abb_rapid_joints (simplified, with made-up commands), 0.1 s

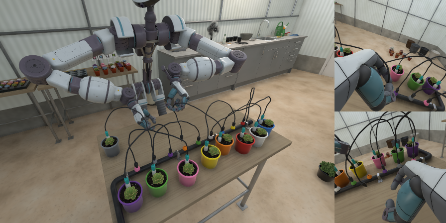R joints 84 72 -118 140 -22 -59 159, 478 -179 82, 36 62 -69, 86 -51 0, 16, tips 24 33 133, 26 84 135, 9 54 93. L joints 88 32 -94 133 9 -83 145, 574 -113 219, 32 -67 -68, -91 -42 -1, 0, tips 24 -46 134, 28 -65 136, 9 -56 79. Torso joints 506. Base. Camera 1145 -427 637, -75 37 -54, 46 89 -3
T_ROB_R: MoveAbsJ [83.7,71.7,-117.6,139.8,-21.9,-59.1,159.5], v10, fine, tool0;
T_ROB_R: g_MoveTo 15.9;
T_ROB_R: Set_thumb [24.3,32.9,133.2];
T_ROB_R: Set_index [26.0,84.1,135.2];
T_ROB_R: Set_middle [8.5,54.2,93.1];
T_ROB_L: MoveAbsJ [88.0,32.5,-93.9,132.5,9.3,-83.2,145.3], v10, fine, tool0;
T_ROB_L: g_MoveTo 0.0;
T_ROB_L: Set_thumb [24.3,-46.1,133.9];
T_ROB_L: Set_index [27.7,-65.3,135.6];
T_ROB_L: Set_middle [9.0,-55.9,78.8];
Set_torso [506.5];
Set_base [0.0,0.0,0.0];

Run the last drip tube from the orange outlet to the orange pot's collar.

T_ROB_R: MoveAbsJ [79.1,65.1,-112.9,138.3,-19.7,-68.9,161.5], v300, fine, tool0;
T_ROB_R: g_MoveTo 16.1;
T_ROB_R: Set_thumb [24.3,32.6,133.2];
T_ROB_R: Set_index [26.0,84.1,135.1];
T_ROB_R: Set_middle [8.5,54.3,92.6];
T_ROB_L: MoveAbsJ [88.1,32.5,-93.9,132.6,9.3,-83.2,145.3], v10, fine, tool0;
T_ROB_L: Set_thumb [25.1,-54.5,130.2];
T_ROB_L: Set_index [28.7,-57.8,132.0];
T_ROB_L: Set_middle [9.0,-55.7,79.1];
Set_base [0.0,0.1,0.0];
